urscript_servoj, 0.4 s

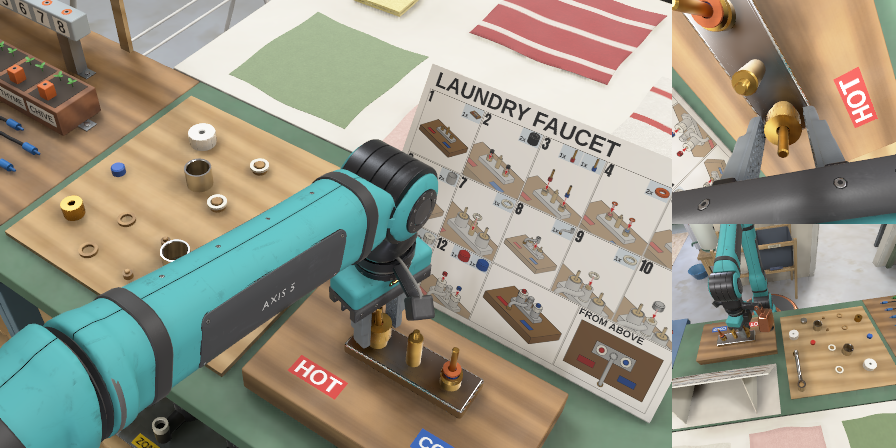R joints 12 -10 113 0 77 -78, 540 -102 91, 0 0 -100, -91 41 0, 38. Camera 4 -327 873, 61 32 -72, 47 -88 0
servoj([0.2078, -0.1723, 1.9668, -0.0020, 1.3414, -1.3552])
rq_move(167)

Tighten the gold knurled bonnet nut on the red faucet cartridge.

servoj([0.2061, -0.1706, 1.9654, -0.0047, 1.3445, -2.3779])
